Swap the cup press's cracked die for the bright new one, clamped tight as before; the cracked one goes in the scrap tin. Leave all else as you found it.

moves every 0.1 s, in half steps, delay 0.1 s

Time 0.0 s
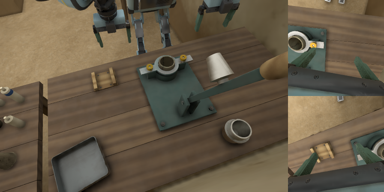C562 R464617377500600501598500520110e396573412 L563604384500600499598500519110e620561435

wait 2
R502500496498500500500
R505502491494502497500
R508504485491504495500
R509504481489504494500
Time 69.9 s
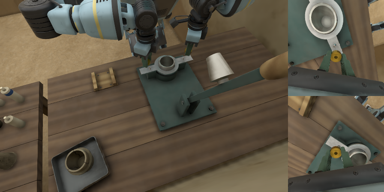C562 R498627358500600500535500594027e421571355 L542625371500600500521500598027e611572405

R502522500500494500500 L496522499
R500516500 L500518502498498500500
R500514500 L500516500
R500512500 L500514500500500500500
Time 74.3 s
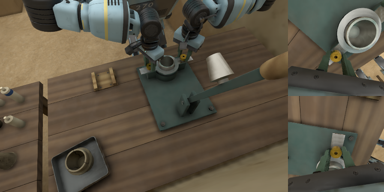C562 R500636359499600500421499561038e425565355 L540633371500600499411501545039e609583403

R500500500498390500500 L500500498502390500500
R500500500498390500500 L500500498500388500500
R500500500500390500500e498508500 L500502500500390500500e498496500
R500500500500388502500 L500500500500390500500
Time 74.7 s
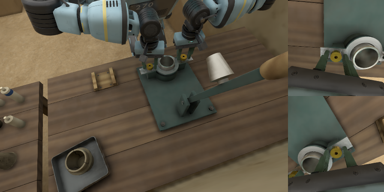C562 R500636359500600500400500492038e424567355 L540634370500600500404500473039e609582403

R500500500498390502500 L500500500500390498500
R500500500498390500500e498508500 L500500500500388498500e500496500
R500500500500390500500 L500500500500388500500
R500500500500390502500 L500498500500390500500e498490500
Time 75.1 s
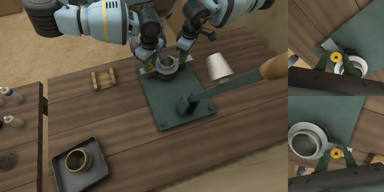C562 R500636359500600500439500421038e424569355 L540634370500600500455500410039e609582403

R500500498498390502500 L500500500500390500500
R500500500498390500500e498506500 L500500500500390500500
R498500500500388500500 L500500500502388500500
R500500500500388502500 L500500500500390498500e500492500
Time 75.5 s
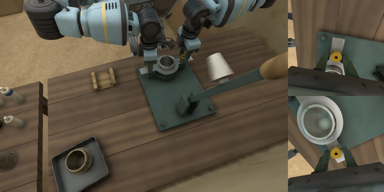C562 R500636359500600500517500402038e423570354 L540633371500600500536500407039e610580403

R500500500498388502500 L500502500500388498500
R500500500498388500500e500506500 L500500500500388500500
R500500500500390500500 L500498500500390500500
R500500500500390502500 L500500500500390500500e498490500
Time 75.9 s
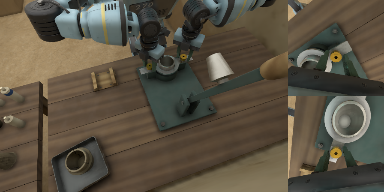C562 R500636359500600500585500448038e423572354 L540633370500600500594500465039e609579403

R500502500498390502500e500504498 L500500500500390500500
R500500500498390502500 L500498500500390500500
R500500500500390502500 L500500500500390500500
R500500500500390502500e500502498 L500502500500388500500
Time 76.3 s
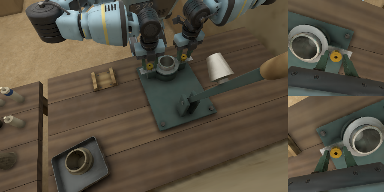C562 R500636359500600500596500528038e423573354 L540633371500600500589500546039e609577403

R500500500500390500500 L500500500500390500500e498492500
R500500500500388500500 L500500500500390498500
R500500500498396502500 L500498500500396500500
R500500500498436502500 L500502500502436500500
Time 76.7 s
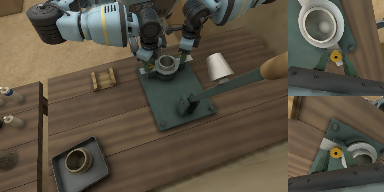C562 R500636358500600500537500593038e423575354 L540633370500600500518500598039e609576403

R500500500500476500462 L500500500500476500461e498494500
L500500500500494500500
R500500500500506500500 L500500500500506500500
R500500500500546500500 L500502500500546500500
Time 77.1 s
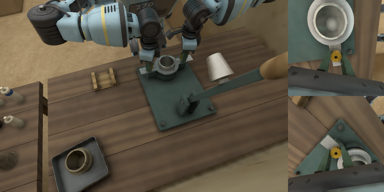C562 R500636359500600500527500596028e423575354 L540633370500600500507500600028e609576403

R500500498500588500500e502492500 L500502500500588500500
R500500498500606498500 L500502500500608500500e502504500
R500500498500610498500 L500502500500612500500
R500500498502612498500e500492500 L500502500502612500500
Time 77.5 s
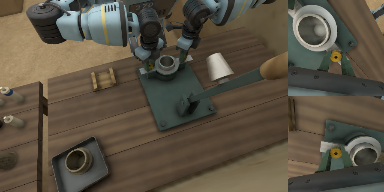C562 R500636359500600500585500553027e423574354 L540633370500600500573500568028e609577403

R500500500502612498500 L500502500502612500500
R500500498502610498500 L500502500500610502500e500506500
R500500498502612498500 L500502500500612502500
R500500498501612496500e498496502 L500502500500612500500
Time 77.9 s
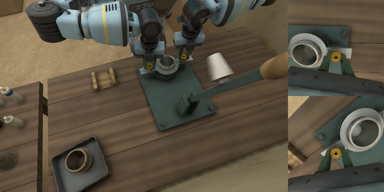C562 R500636359499600500598501482027e424573354 L540633371500600500600500501027e609578403

R500500498501610496500 L500502500502610500500
R500500498501612496500e498490502 L500502500502610502500e502506500
R500500498500612498500 L500502500500612502500
R500500498500610498500 L500502500500612502500
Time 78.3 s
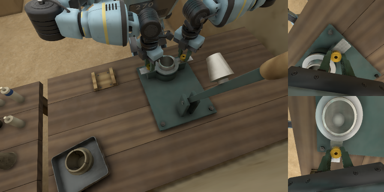C562 R500636359499600500552501415027e424571354 L540634370500600500568500427027e609580403

R500500498500612498500e498492502 L498502500502612502500e500502500
R500500498500610498500 L498502500502610502500
R500500498500610498500 L498502500502610502500
R500500498500612498500e502490502 L498502500502610502500
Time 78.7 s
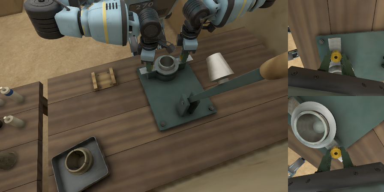C562 R500636359499600500472500404027e424570354 L540634370500600500491500400027e609580403

R500500498500612498500 L498502500502612502500e502506500
R500500498500610498500 L500500500502612502500
R500500498500610498500 L500500500500612502500e498500500
R500500498500612498500 L500500500500610500500
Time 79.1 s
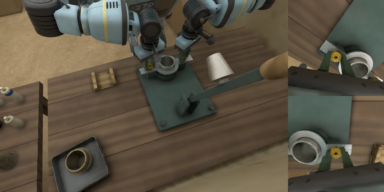C562 R500636359499600500410499456027e424568355 L540634370500600500420500440027e609582403

R500500498500612498500e500490502 L500500500500612500500
R500500498501612496500 L500500500500612502500
R500500498501610496500e499488504 L500500500502610502500
R500500498500610498500 L500500500502610502500
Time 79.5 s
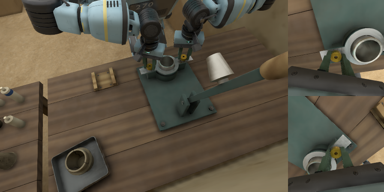C562 R500636359499600500408499538027e424566355 L540634370500600500402500520027e609583403

R500500498500604498500 L500500500500604502500e500500500
R500500498500564498500 L500500500500564502500
R500500498498522498500 L500500500500522502500
hold
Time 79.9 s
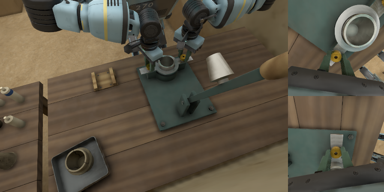C562 R500636359499600500445499584027e425565355 L540634370500600500430501571027e609583403

hold
R500500498498454500512 L500500500500454500512
R500500498498406500500e496504499 L500500500500408500500
R500500500498390500500 L500500500500390500500
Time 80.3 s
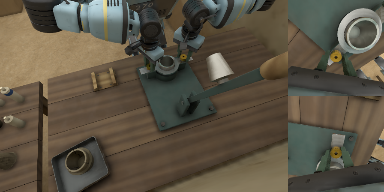C562 R500636358499600500421499561039e424565355 L540634370500600500411501545039e609583403

R500500502498390500500 L500500500500390500500e504494502
R500502502500390500500 L500502500500390500500
R500500500500390500500 L500500500500390500500
R500500498498390502500e498506500 L500500500500390500500e498494500
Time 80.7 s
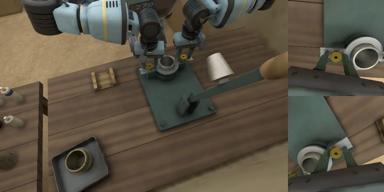C562 R500636359500600500400500492039e424567355 L540634370500600500404500473039e609582403

R500500500498390502500 L500500500500388500500
R502500500498388500500 L500500502500388500500
R500500500500390500500e498508500 L500500500500390498500e500494500
R498500500500390502500 L500500500502390498500
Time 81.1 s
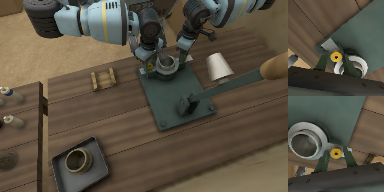C562 R500636358500600500447500415039e423569355 L540634371500600500465500406039e609581403

R500500500498390502500 L500500500500390500500
R500502500498388500500e498506500 L500500500500388500500e498492500
R500500500500388500500 L500500500500390500500
R500500500500390502500 L500500500500390500500
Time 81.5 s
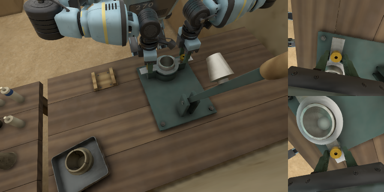C562 R500636358500600500528500404039e423571354 L540634370500600500546500411039e609580403

R500500500498390502500e500506498 L500500500500388498500e500494500
R500500500498388500500 L500500498500388498500
R500500500500390500500 L498500500500392500500
R500502500500390502500e502504498 L500500500500390500500e500496500
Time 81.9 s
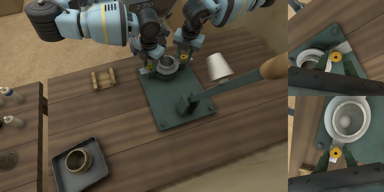C562 R500636358500600500585500448039e423572354 L540634370500600500594500465039e609579403

R502500500498390502500 L502500500500390500500
R500498500498390502500 L500500500500390500500e498490500
R500500500500388502500 L500500500500388500500
R500500500500390502500e502504498 L500500500500390500500
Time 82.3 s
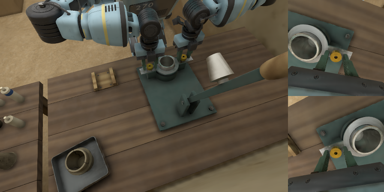C562 R500636358500600500596500528039e423574354 L540634370500600500589500546039e609578403

R500500500500390500500 L500500500500390500500e498494500
R500500500498390500500 L500498500500390500500
R500500500498396500500 L500498500500396500500e496490499
R500500500500436502500 L500502500500434500500
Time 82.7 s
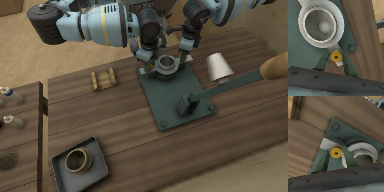C562 R500636358500600500544500590039e423575354 L540634370500600500526500597039e609577403

R500500500500478502461 L500500500500478500461
R500502500500494500500 L500502502500496500500
R500500500500506500500 L500500500500506500500
R500500500500546500500 L500500500500546500500
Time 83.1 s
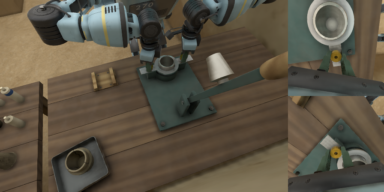C562 R500636359500600500526500597028e423575354 L540634370500600499507501600027e609576403

R500500500500588498500e496490501 L500500500500588500500
R500500500500608498500 L500500500500608500500
R500500500502612500500 L500500500500612500500e500500500
R500500500502612498500 L500500500500612500500
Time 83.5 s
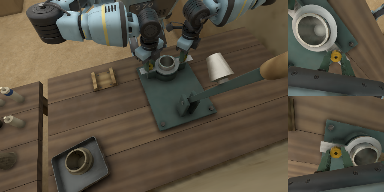C562 R500636358500600500579500561028e423574354 L540634370500600500566500575027e609578403

R500500500500612498500 L500500500500610500500
R500500500502610498500e500494500 L500500500502610500500
R500500500502610498500 L500500500500612500500
R500500500500612498500 L500500500500612502500e500504500
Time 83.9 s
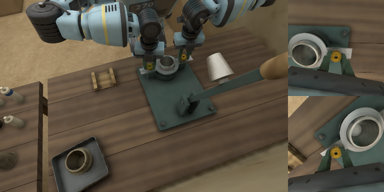C562 R500636358499600500598501482027e423573354 L540634370500600500600500501027e609579403

R500500500500612498500e496492501 L500500500500610502500
R500500500501610496500 L500500500500610502500
R502500500501612496500e498494502 L500500500500612502500
R502500500501610496500 L500500500500612500500
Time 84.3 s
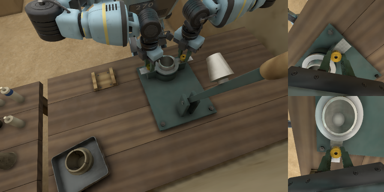C562 R500636358499600500552500415027e424572354 L540634370500600500568500426027e609580403

R502500500501610496500e498490502 L500500500500610502500e500500500
R502500498501612496500 L500500500502612502500
R502500498500612498500 L500500500502612500500
R502500498500612498500e500492502 L500500500500612500500e500504500
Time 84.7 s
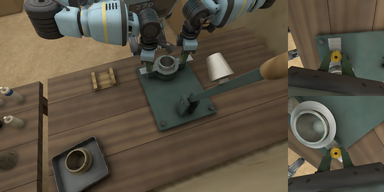C562 R500636359500600500472500404027e424570355 L540634370500600500490500400027e609581403

R502500498500610498500 L500500500502610502500
R502500498500612498500 L500500500502610502500
R500500498500612498500e498490502 L500500500500610500500e500500500
R500500498501610496500 L500500500500610500500
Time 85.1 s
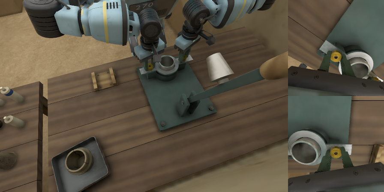C562 R500636359499600500406499467027e424568355 L540634370500600500414500449027e609582403

R500500498501610496500e496488503 L500500500500612500500
R500500498501610496500 L500500500500612502500
R500500498500612498500 L500500500500610502500e500502500
R500500498500612498500 L500500500500610502500
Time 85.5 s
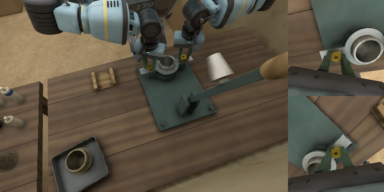C562 R500636359499600500407499538027e424566355 L540634370500600500402500519027e609583403

R500500498500604498500e498492502 L500500500500604502500
R500500498500564498500 L500500500500566502500
R500500498500522498500
hold
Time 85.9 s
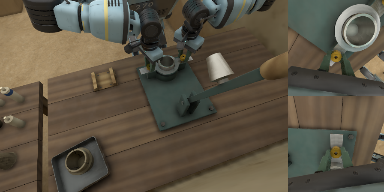C562 R500636359499600500445499584027e425565355 L540634370500600499430501572027e609583403

hold
R500500498500454498512 L500500500502454500511
R500500498498408498500e494506501 L500500500502408500500e500496500
R498500500498390500500 L498500500500392500500
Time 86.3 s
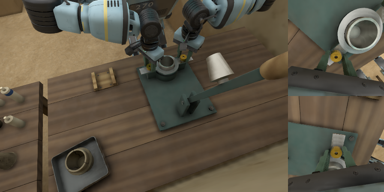C562 R500636358500600500428500569039e425565355 L540634370500600500415500553038e609583403

R498500502498388502500 L500500500500390500500
R500500500500390502500e498508498 L500500500500390500500e504492502
R500500498500390500500 L500500500500388500500
R500500500500390500500 L500500500500388498500
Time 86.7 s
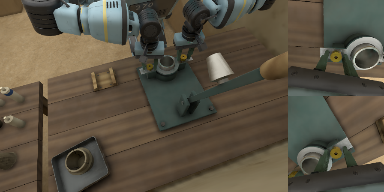C562 R500636358500600500400500493039e424567355 L540634370500600500403500474038e609582403

R500502502498388502500e500510498 L500500500500388498500
R500500500498388500500 L500500500500390500500
R500500500500390500500e498504500 L500500500500390500500e500494500
R500500500500390502500 L500500500500390498500
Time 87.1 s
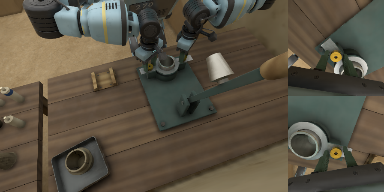C562 R500636359500600500439500421039e423570355 L540634370500600500455500411038e610582403

R500498500498390502500 L500500500500390498500
R500500500498388500500e498506500 L500500500500388500500e498494500
R500500500500388500500 L500500500500388500500
R500500500500390502500 L500500500500390500500
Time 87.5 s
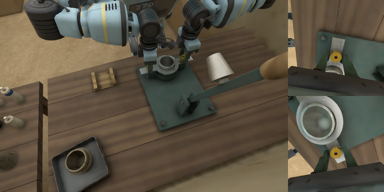C562 R500636359500600500518500402039e423571354 L540634370500600500537500407038e609581403

R500502500498390502500e500506498 L500502500500390500500e500496500
R500500500498390500500 L500500500500390498500
R500498500500390500500 L500498500500390498500
R500500500500390502500e500504500 L500498500500390500500e498494500
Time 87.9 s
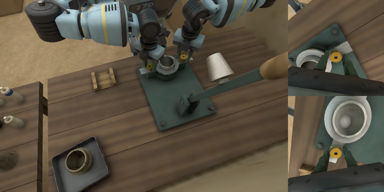C562 R500636359500600500590500457039e423573354 L540634370501600500597499475038e609580403

R500502500498390502500 L500500500500390500500
R502500500498388500500 L500500500500390500500e498490500
R500500500500390500500 L500500500500390500500
R498500500500392502500e498500500 L500500500500390500500
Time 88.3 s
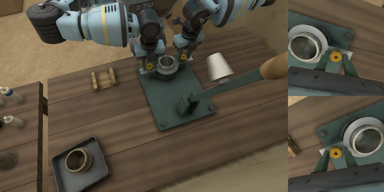C562 R500636358501600500596499528039e423574354 L540634370500600500589500546038e609579403

R500500500498390502500 L500502500500390500500
R502500500498388502500 L500502500500390500500
R500502500500396502500 L500500500500396500500e498492500
R500500498500436500500 L500498500500434500500
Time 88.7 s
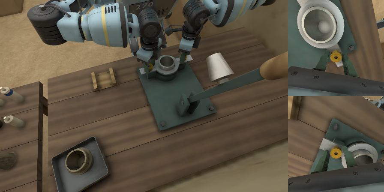C562 R500636359500600500544500590039e423575354 L540634370500600500527500596038e609578403

R500500500500476500461 L500500500500476500462
L500500500
R500500500500508500500 L500500500500506500500
R500500500500546500500e502490500 L500500500500546500500
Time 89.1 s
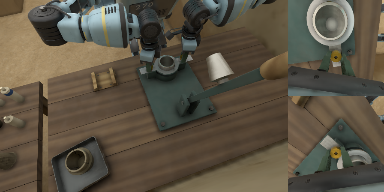C562 R500636359500600500527500596027e423576354 L540634370500600500508500600027e609577403

R500500500500588500500 L500500500500588500500e502506500
R500500500500608498500 L500500500500608500500
R500500500500610498500 L500500500500612500500e500502500
R500500500502610498500 L500500500500610502500
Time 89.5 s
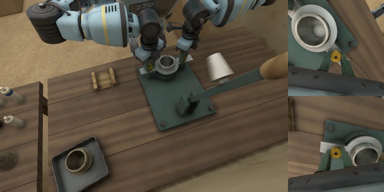C562 R500636359500600500585500552027e423574354 L540634370500600500574500567027e609578403

R500500500502610498500 L500500500500610502500
R500500500502610498500e498496502 L500500500500610502500e500504500
R500500500502610498500 L500500500500610502500
R500500500501612496500 L500500500500612502500
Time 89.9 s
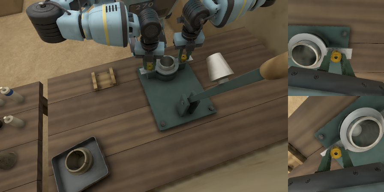C562 R500636359499600500598501482027e424573354 L540634370500600500600500501027e609579403

R500500500501612496500e496492499 L500500500500610502500e502506500
R500500500501612496500 L500500500500612502500
R500500500501612496500 L500500500500612502500
R500500500501612496500e498492502 L500500500500612502500e500502500
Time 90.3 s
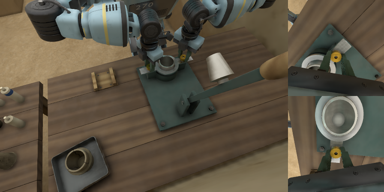C562 R500636359499600500553500415027e424572354 L540634370501600500568499427027e609580403

R500500498500612498500 L500500500502612502500
R500500498500610498500 L500500500502610502500
R500500498500610498500e500492502 L500500500502610502500e500504500
R500500498500612498500 L500500500502612502500
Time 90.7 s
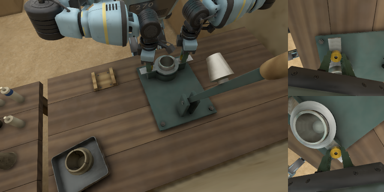C562 R500636359500600500472500404027e424571354 L540634370500600500491500400027e609582403

R500500498500612498500 L500500500502612502500
R500500498500610498500e500490502 L500500500502612500500e500500500
R500500498500610498500 L500500500500610500500
R500500498500612498500e502488502 L500500500500612500500
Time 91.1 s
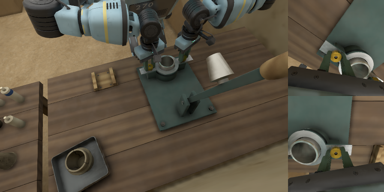C562 R500636359499600500410499457027e424569355 L540634370500600500420500441027e609582403

R500500498501612496500 L500500500500610500500
R500500498501612496500 L500500500500610502500e500504500
R500500498501610496500e498488504 L500500500502612502500
R500500498501610496500 L500500500502612502500
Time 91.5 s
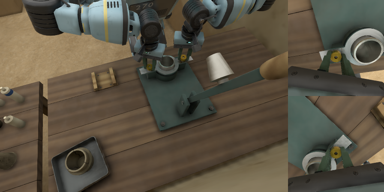C562 R500637359499600500408499538027e424567355 L540634370500600500402500520027e609583403

R500500498500604498500 L500500500500602502500e498500500
R500500498500564498500 L500500500500564502500
R500500498500524498500
hold
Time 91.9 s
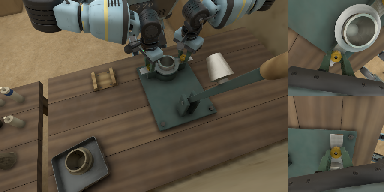C562 R500637359499600500446500584027e425565355 L540634370500600500430501572027e609583403

hold
R500500498500452498511 L500500500500454500511
R500500498500406500500 L500500500500408500500
R500500500498390500500e496508499 L498500500500392500500e500496500
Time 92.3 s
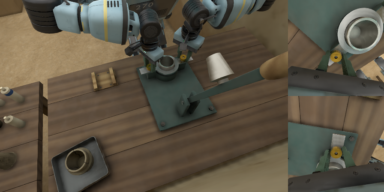C562 R500637358499600500421499561038e424566355 L540634370501600500410501544038e609583403

R500500500498390500500 L500500500500390500500
R500498500498388500500 L500498500500388500500
R500500500500390500500e498508498 L500500500500390500500e500496500
R500502500500390502500 L500500500500390500500
